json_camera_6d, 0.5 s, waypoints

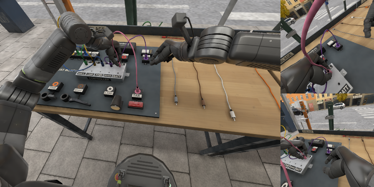R 52 -135 446, -65 36 67, 13 -82 56, 2, tips 15 35 124, 16 59 125, 6 44 74, -10 40 66, -22 39 59. L -107 -153 532, 19 63 75, -39 75 -53, 0, tips 15 -35 124, 16 -57 125, 6 -44 72, -10 -40 65, -21 -39 58. Base. Camera 419, -2 -57 -82
{"right": {"position": [0.052, -0.135, 0.446], "rotation": [-0.751, -0.449, -0.484, 0.127, -0.817, 0.562], "gripper": 0.002, "thumb": [0.015, 0.035, 0.124], "index": [0.016, 0.059, 0.125], "middle": [0.006, 0.044, 0.074], "ring": [-0.010, 0.040, 0.066], "little": [-0.022, 0.039, 0.059]}, "left": {"position": [-0.107, -0.153, 0.532], "rotation": [0.902, 0.187, -0.389, -0.386, 0.753, -0.533], "gripper": 0.000, "thumb": [0.015, -0.035, 0.124], "index": [0.016, -0.057, 0.125], "middle": [0.006, -0.044, 0.072], "ring": [-0.010, -0.040, 0.065], "little": [-0.021, -0.039, 0.058]}, "base": [0.000, 0.000, 0.000]}

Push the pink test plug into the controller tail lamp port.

{"right": {"position": [0.052, -0.135, 0.446], "rotation": [-0.754, -0.451, -0.478, 0.129, -0.815, 0.565], "gripper": 0.002, "thumb": [0.015, 0.035, 0.124], "index": [0.016, 0.060, 0.125], "middle": [0.007, 0.044, 0.074], "ring": [-0.010, 0.041, 0.065], "little": [-0.021, 0.039, 0.059]}, "left": {"position": [-0.108, -0.144, 0.542], "rotation": [0.903, 0.190, -0.384, -0.386, 0.751, -0.536], "gripper": 0.000, "thumb": [0.020, -0.072, 0.105], "index": [0.024, -0.022, 0.104], "middle": [0.006, -0.044, 0.067], "ring": [-0.010, -0.040, 0.059], "little": [-0.021, -0.040, 0.054]}, "base": [0.000, 0.000, 0.000]}
